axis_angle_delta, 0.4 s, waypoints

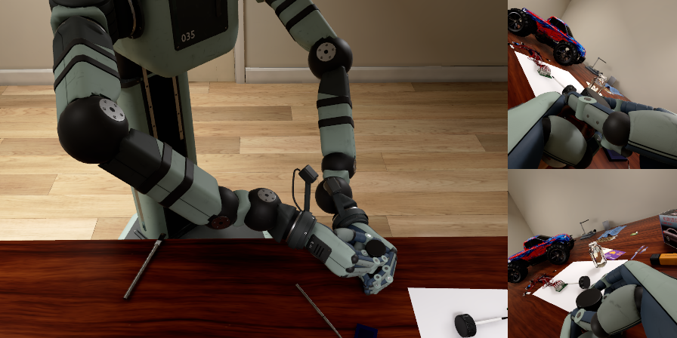R 649 -90 77, 51 81 -30, 85 -53 0, 10, tips 14 22 104, 13 51 104, 5 39 57, -8 34 52. L 663 -128 42, 42 -90 -10, -90 -43 0, 0, tips 12 -35 98, 17 -39 102, 4 -35 99, -10 -38 100. Camera 844 -570 659, -54 54 -65, 71 70 -1

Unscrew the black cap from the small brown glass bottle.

right position: 0.0 0.4 0.0; rotation: -0.02 -0.03 1.00 11.6; gripper: 0.0; thumb: 0.6 4.5 -2.8; index: 0.9 -3.9 -3.1; middle: 0.0 0.0 -0.2; ring: 0.0 0.0 -0.3
left position: 0.1 0.1 0.0; rotation: -0.32 0.03 0.95 0.2; thumb: 0.3 -2.5 -1.4; index: -0.2 2.2 -1.5; middle: 0.1 0.2 -0.1; ring: 0.1 0.3 -0.1
